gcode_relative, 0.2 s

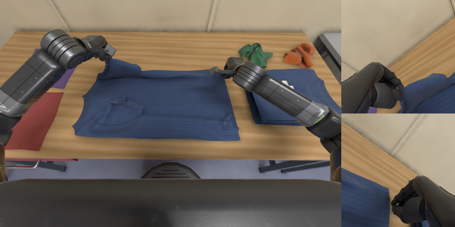R 527 -245 879, 26 -4 -97, 95 -17 26, 0, tips 15 42 124, 21 51 126, 4 49 125, -12 51 122, -28 53 109. L 531 248 966, 26 0 -97, -97 0 -26, 0, tips 16 -49 121, 21 -57 126, 4 -50 123, -12 -48 122, -28 -51 109. Base. Head 0 60. Camera 74 0 1373, 47 0 -88, 0 -100 0

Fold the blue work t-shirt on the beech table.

T1 G91 G1 X1.0 Y1.2 Z0.8 A0.0 B0.1 C1.5 S0.0
